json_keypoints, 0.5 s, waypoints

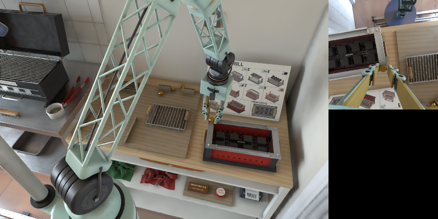R 636 -244 144, -1 0 -100, 10 99 0, 36. Base. Camera -176 -402 1054, 61 32 -72, 41 -91 -5
{"arm": {"points": [637.1, -244.9, 263.7, 633.5, -272.0, 143.6, 639.3, -216.7, 143.8]}, "base": [0.0, 0.0, 0.000]}

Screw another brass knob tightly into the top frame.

{"arm": {"points": [641.2, -239.5, 281.5, 638.6, -268.9, 161.4, 642.7, -209.4, 161.6]}, "base": [0.0, 0.1, 0.000]}
